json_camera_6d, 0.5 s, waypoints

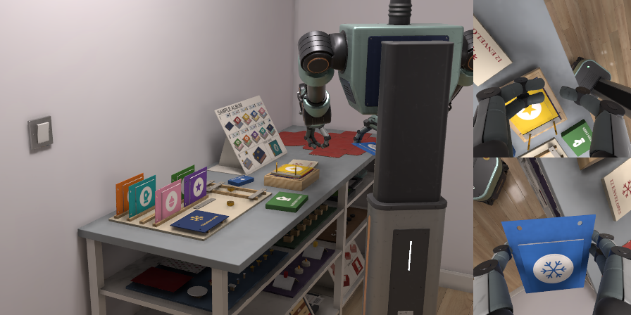R 531 -34 2457, -25 89 39, -59 -46 66, 114, tips 0 -67 146, 12 64 147, -12 65 146. L 332 -38 2434, 21 95 22, 53 8 -84, 20, tips 0 19 130, 12 -18 131, -12 -18 131. Base. Camera 741, 0 -96 -26
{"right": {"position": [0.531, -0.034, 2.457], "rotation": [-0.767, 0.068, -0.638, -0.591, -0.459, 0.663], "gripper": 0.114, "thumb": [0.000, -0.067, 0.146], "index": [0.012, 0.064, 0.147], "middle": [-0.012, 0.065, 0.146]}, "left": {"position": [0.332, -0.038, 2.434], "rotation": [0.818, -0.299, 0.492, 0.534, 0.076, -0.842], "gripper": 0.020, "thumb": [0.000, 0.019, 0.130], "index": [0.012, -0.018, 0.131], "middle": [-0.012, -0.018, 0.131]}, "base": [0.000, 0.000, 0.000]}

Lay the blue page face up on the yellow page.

{"right": {"position": [0.551, -0.032, 2.462], "rotation": [-0.929, 0.061, -0.365, -0.365, -0.306, 0.879], "gripper": 0.099, "thumb": [0.000, -0.055, 0.148], "index": [0.012, 0.054, 0.149], "middle": [-0.012, 0.054, 0.148]}, "left": {"position": [0.319, -0.009, 2.431], "rotation": [0.951, -0.102, 0.292, 0.309, 0.241, -0.920], "gripper": 0.021, "thumb": [0.000, 0.019, 0.130], "index": [0.012, -0.018, 0.131], "middle": [-0.012, -0.018, 0.131]}, "base": [0.000, 0.000, 0.000]}
